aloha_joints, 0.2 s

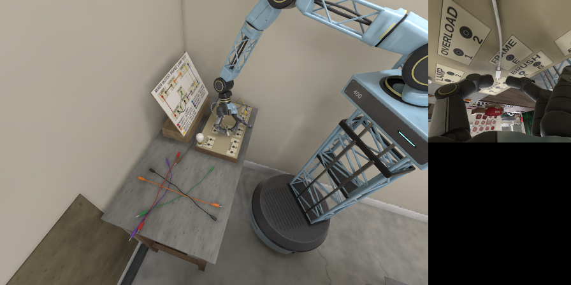R joints 56 78 12 87 3 39 126, 492 -363 871, -7 44 -89, -100 -3 6, 23, tips 0 -24 158, 30 125 157, 0 22 160, -30 125 157. Torso joints 841. Base. Camera 820 333 1732, -20 -58 -79, -96 26 6
[0.974, 1.361, 0.201, 1.521, 0.049, 0.673, 2.194, 0.15, 0.000, -0.024, 0.158, 0.030, 0.125, 0.157, 0.000, 0.022, 0.160, -0.030, 0.125, 0.157, 0.841, 0.000, 0.000, 0.000]

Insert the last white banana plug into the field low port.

[0.970, 1.394, 0.200, 1.492, 0.039, 0.669, 2.189, 0.15, 0.000, -0.024, 0.158, 0.030, 0.124, 0.157, 0.000, 0.022, 0.160, -0.030, 0.126, 0.156, 0.841, 0.000, 0.000, 0.000]
